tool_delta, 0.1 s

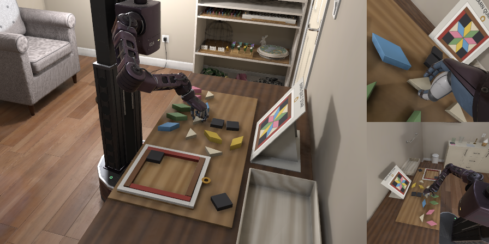R 97 797 1282, -1 100 0, 96 1 -27, 30, tips 13 17 104, 20 60 105, 5 60 105, -8 34 55, -18 33 49. Base. Camera 824, 2 54 84, 100 -3 0

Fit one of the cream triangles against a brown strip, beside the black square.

R500500499500500500484t500507499i500497501m500498499r500500498l501500499 B500500500
